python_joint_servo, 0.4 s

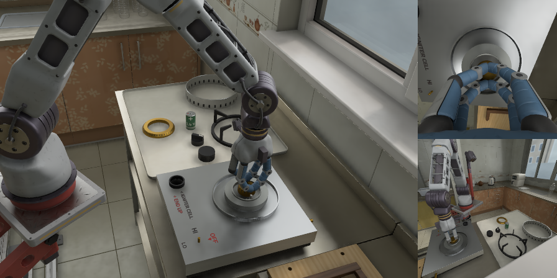R joints 51 29 110 0 41 -28, 623 -399 124, 0 0 -100, 92 -40 0, 0, tips 18 -3 145, 18 5 145, -18 5 145, -18 -3 145. Torso joints 378. Base. Camera 11 -777 775, 62 52 -59, 65 -76 3
arm.servo_j([0.884, 0.504, 1.917, 0.007, 0.721, -0.481])
arm.gripper.move(0.000)
arm.move_thumb(0.018, -0.003, 0.145)
arm.move_index(0.018, 0.005, 0.145)
arm.move_middle(-0.018, 0.005, 0.145)
arm.move_ring(-0.018, -0.003, 0.145)
torso.move(0.378)
base.move(0.000, 0.000, 0.000)

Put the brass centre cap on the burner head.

arm.servo_j([0.884, 0.498, 1.921, 0.007, 0.723, -0.480])
arm.move_thumb(0.019, 0.034, 0.116)
arm.move_index(0.018, -0.045, 0.098)
arm.move_middle(-0.018, -0.043, 0.100)
arm.move_ring(-0.018, 0.044, 0.097)
